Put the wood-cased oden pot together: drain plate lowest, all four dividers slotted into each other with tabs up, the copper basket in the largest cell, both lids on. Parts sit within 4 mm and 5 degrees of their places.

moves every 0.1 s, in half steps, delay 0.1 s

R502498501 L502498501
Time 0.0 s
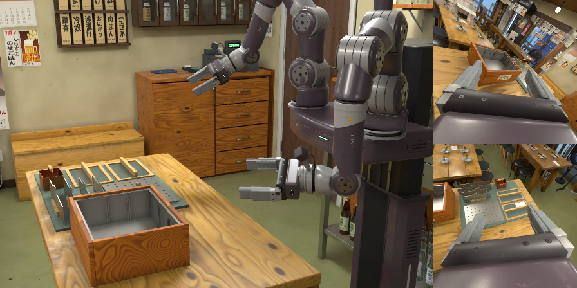C516 R477570686414550494479477595094e554481668 L514598529404508526522464591094e576525520

B499498497
B498495488
R502500501 L502498501 B496489476
B494483463
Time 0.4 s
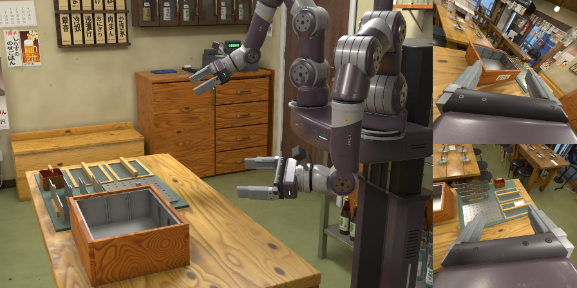C516 R479569690414550496482477595094e555481670 L513598532404508528524464590094e575525522

B491478453
B489474443
B487470434
B486468428
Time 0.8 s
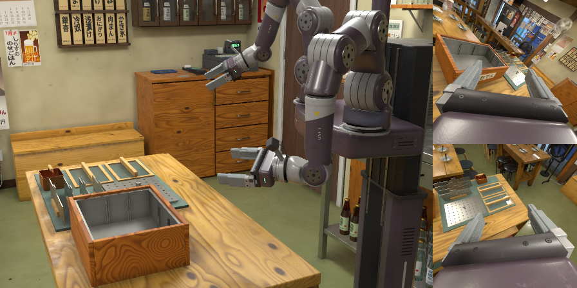C516 R492570718414550508496477597094e563481685 L503598557410508542537464586094e564525535

B485466424
B484465420
B484465421
B484465422
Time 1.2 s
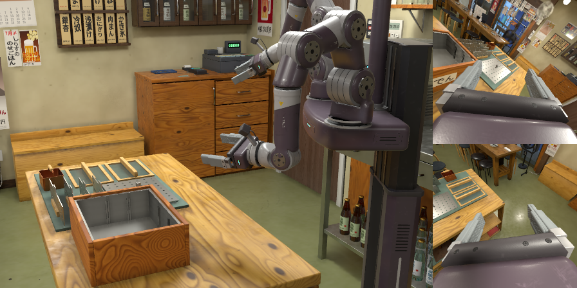C516 R522570756418550527518477596094e583481707 L496598597421508561555464575094e551525561

B485466425
B487469431
B488473439
B490476446
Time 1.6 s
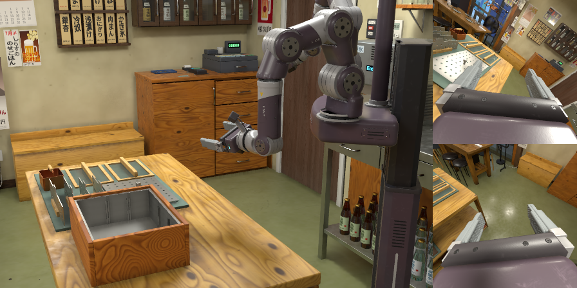C516 R557570785426550544538477590094e607481725 L497598635436508576570464562094e543525589

B492481456
B495486469
B496491481
B499497491
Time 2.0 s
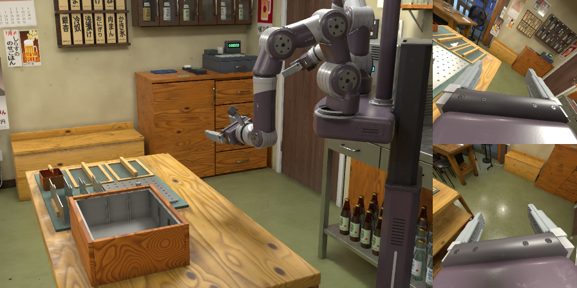C516 R578570797431550552548477585094e623481732 L502598655445508583577464553094e542525607

B502502491
B506507483
B510512470
B514517458
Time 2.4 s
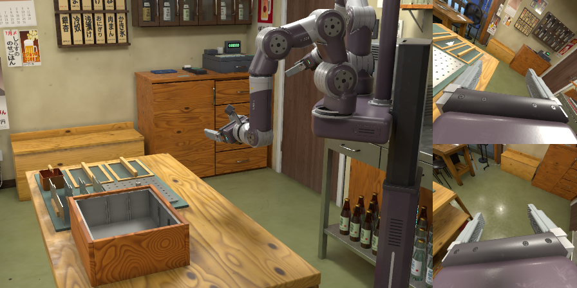C516 R583569798434550555551477583094e625481732 L500598659449508586579464550094e539525610

B517521447
B520524438
B523526431
B525528425
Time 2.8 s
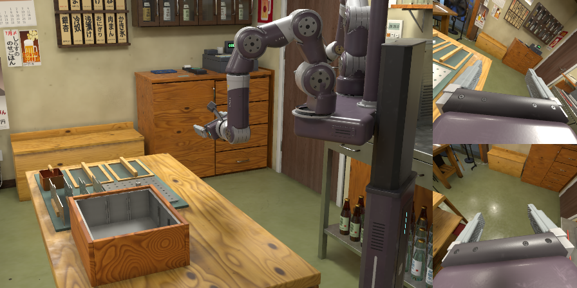C516 R595569798443550565564477573094e626481726 L491598674463508593586464537094e523525618

B526529422
B526530421
B527530421
B525528425
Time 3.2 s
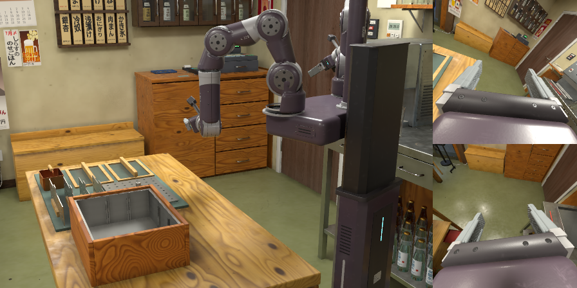C516 R612570794460550577579477557094e627481718 L483598697486508599592464516094e502525635

B523526430
B521524436
B518521445
B515517455
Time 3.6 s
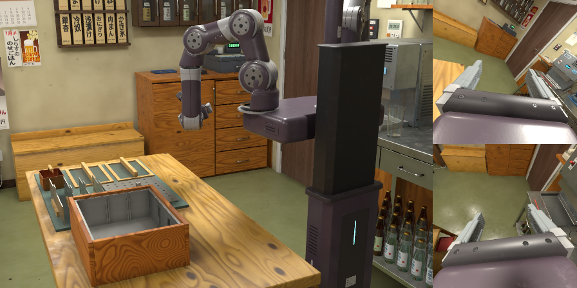C516 R626569788476550583589477540094e625481710 L480598719506508600593464497094e486525655

B511513467
B506508479
hold
hold
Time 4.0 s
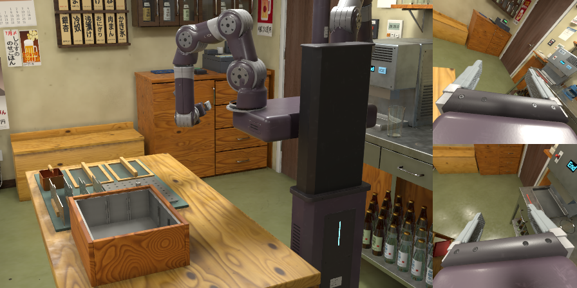C516 R632570784483550585592477532094e624481706 L481598728514508599593464489094e480525666

hold
hold
hold
hold
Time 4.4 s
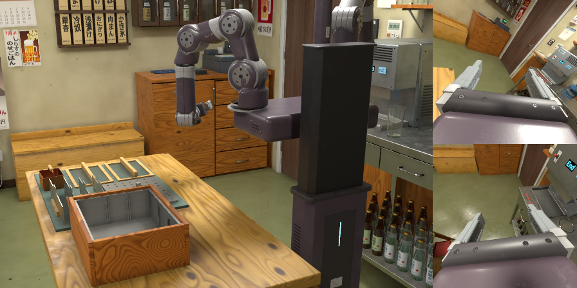C516 R633570784483550585592477532094e624481706 L481598728514508599593464489094e480525666

hold
hold
hold
L496504499497498497460
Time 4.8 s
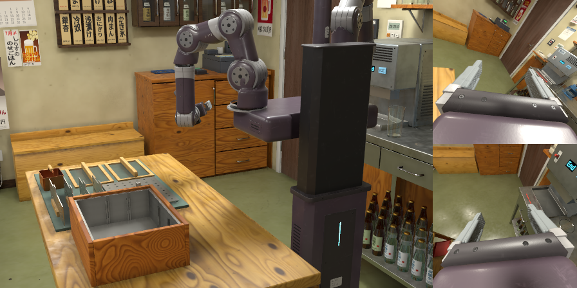C516 R632570784483550585592477532094e624481706 L481598728514508599593464489094e480525666

L490512500493496496460
L481524498485494493460
L471536497477490487482
L458548494470484480500
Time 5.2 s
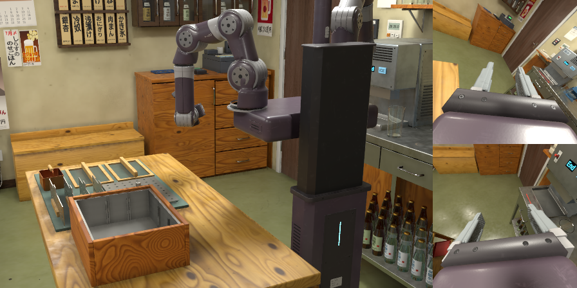C516 R633570784483550585592477532094e624481706 L478602728511515598591460495040e479525666

L448558491462478477500
L442562483459474474500
L439562476460468473500
L436558468460464473500
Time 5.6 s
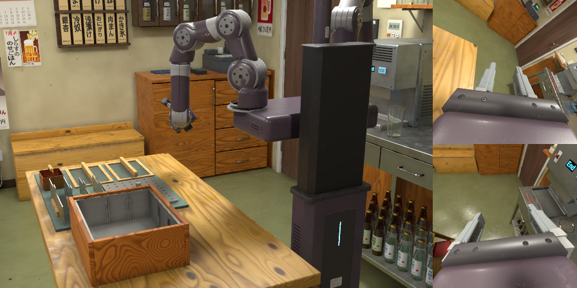C516 R632570784483550585592477532094e624481706 L467614726501539592582446522040e477524666

L438556462460462473500
L436552455463456472500
L438546449465452474500
L440542440465450474500
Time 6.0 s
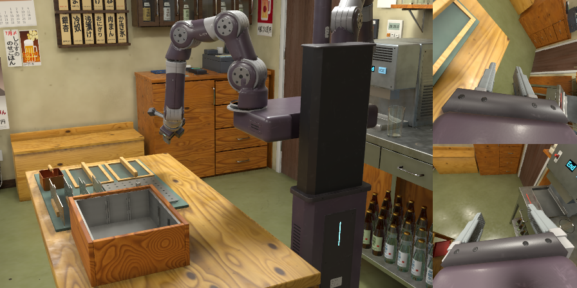C516 R632570784483550585592477532094e624481706 L454626718487563577558442557040e475522666

L443536435466448475500
L445530431468444476500
L449526427468440476500
L455520422469436477500
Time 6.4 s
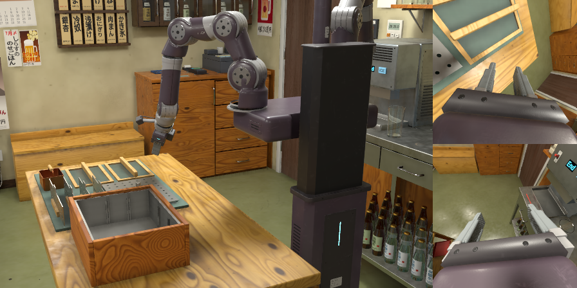C516 R632570784483550585592477532094e624481706 L442634704475582552520452585040e473519666

L462514420470436480500
L465506417471432481500
L472500415473432486500
Re502500501 L484494419475432487500e564526470
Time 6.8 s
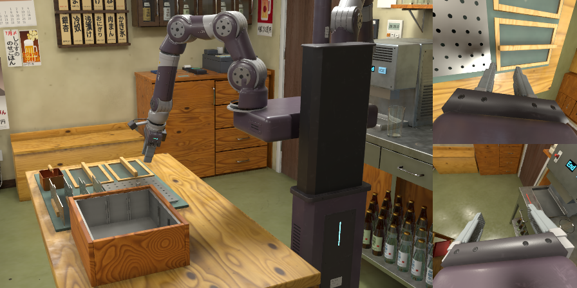C516 R632570784483550585592477532094e624481706 L433636687471594520471471591040e473517665

Re503500503 L494488422477434487500e558528473
Re503500503 L496480419475432490500e535518482
L501478420475430492500e508502496
L504480426475434495500e497502500
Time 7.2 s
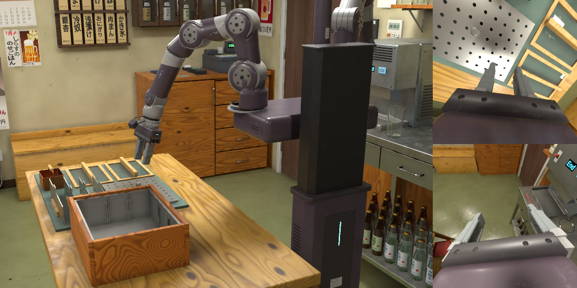C516 R633570784483550585592477532094e624480706 L432634671477597491429489570040e482521660

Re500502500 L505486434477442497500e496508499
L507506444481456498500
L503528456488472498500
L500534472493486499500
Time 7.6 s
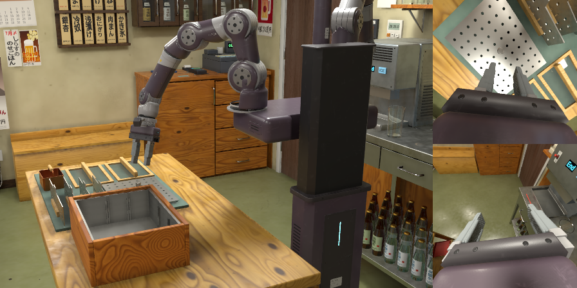C516 R632569784483550585592477532094e624480706 L433633658486595470408499539040e481523660

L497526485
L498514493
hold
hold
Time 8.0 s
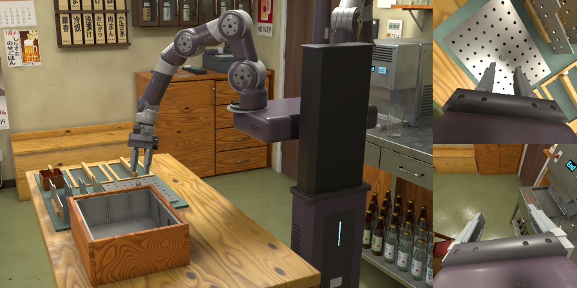C516 R632570784483550585592477532094e624480706 L433639655488594468407500536040e478528660

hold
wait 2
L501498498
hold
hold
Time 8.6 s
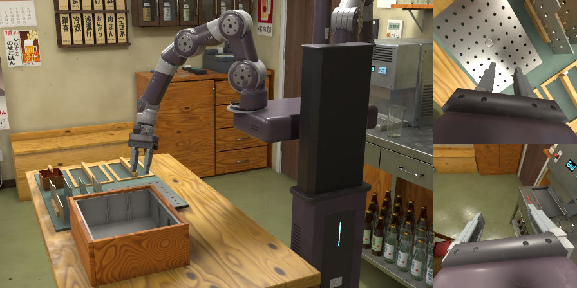C516 R632570784483550585592477532094e624480706 L433638655488594468407500536040e478528660

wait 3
L506498489
L513498475
L524498452501498498500
Re502500501 L531502437e497480472
